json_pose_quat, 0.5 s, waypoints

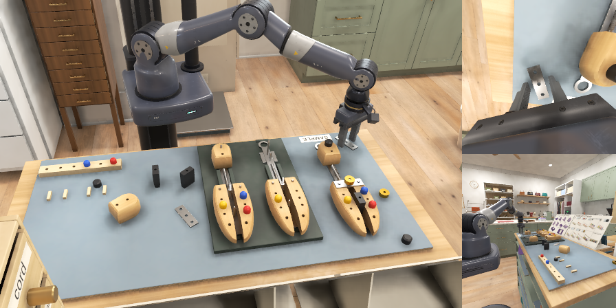R 494 499 21, 0 0 -100, 28 -96 0, 40. Base. Camera 1285 -153 766, -72 25 -64, 32 95 1
{"arm": {"position": [0.494, 0.499, 0.021], "rotation": [0.000, -0.990, -0.144, 0.001], "gripper": 0.040}, "base": [0.000, 0.000, 0.000]}

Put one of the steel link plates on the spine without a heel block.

{"arm": {"gripper": 0.017}}
